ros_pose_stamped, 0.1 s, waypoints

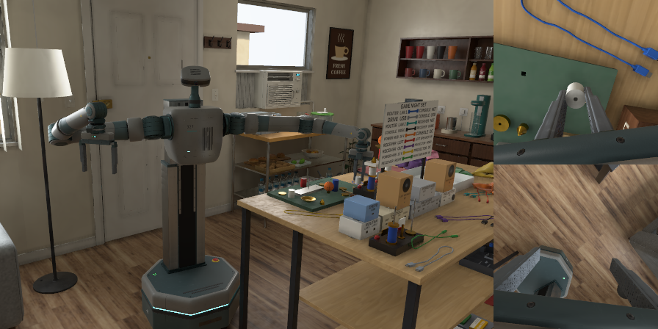R 285 -543 234, 0 -1 -100, -63 -78 0, 128. L 450 850 77, 0 0 -100, 86 51 0, 31. Base. Camera 2108 -854 712, -84 49 -24, 49 87 3
right_pose: {position: {x: 0.2850, y: -0.5427, z: 0.2342}, orientation: {x: 0.943, y: -0.334, z: 0.001, w: 0.003}}
right_gripper: {position: 0.1280}
left_pose: {position: {x: 0.4502, y: 0.8500, z: 0.0765}, orientation: {x: -0.493, y: -0.870, z: 0.002, w: 0.001}}
left_gripper: {position: 0.0310}
base: {forward: 0.0000, left: 0.0000, turn_left: 0.000}

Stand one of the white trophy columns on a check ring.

right_pose: {position: {x: 0.2847, y: -0.5435, z: 0.2339}, orientation: {x: 0.944, y: -0.331, z: 0.000, w: -0.001}}
left_pose: {position: {x: 0.4499, y: 0.8500, z: 0.1472}, orientation: {x: -0.497, y: -0.868, z: 0.002, w: 0.000}}
left_gripper: {position: 0.0241}
base: {forward: 0.0002, left: -0.0004, turn_left: 0.000}
